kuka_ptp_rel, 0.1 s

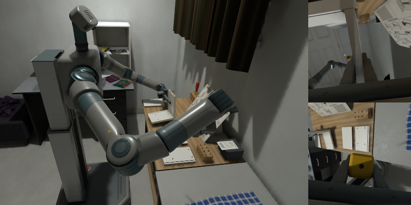R joints 66 66 -44 91 -69 100 -144, 568 -411 391, 0 54 -84, -14 -83 -53, 42. L joints 38 46 -56 64 -20 70 63, 630 234 164, 15 -99 0, 99 15 8, 16. Torso joints 755. Base. Camera 263 -1051 909, 15 86 -50, 99 -15 4

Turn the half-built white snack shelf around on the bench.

R: GRIP(31.8)
L: PTP_REL {A1 0.04, A2 -0.87, A3 -0.22, A4 -1.90, A5 -0.17, A6 0.86, A7 -0.31}
L: GRIP(0.0)
